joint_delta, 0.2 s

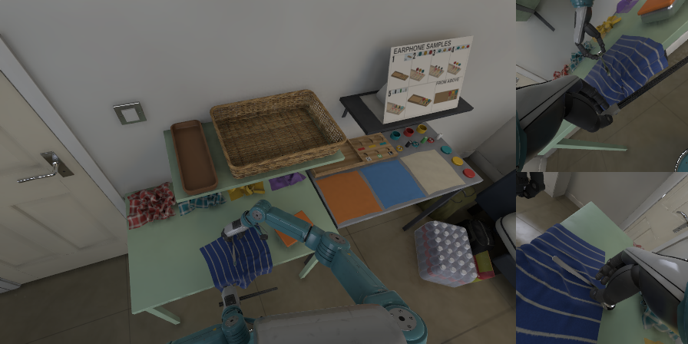R joints 63 8 -64 58 76 -59 -46, 546 19 44, -1 0 -100, 16 99 0, 21, tips 15 29 125, 21 65 126, 4 65 125. L joints 34 33 -82 135 -8 -101 82, 316 90 46, 2 0 -100, -100 -1 -2, 12, tips 15 -34 124, 21 -60 125, 4 -62 125. Torso joints 280. Base. Camera 156 110 1095, 53 -23 -81, -32 -95 6

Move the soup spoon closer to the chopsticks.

R496488501476501508484494t500503500i500497499m500498500 L509542526506530536492488t502486495i499511496m500505498
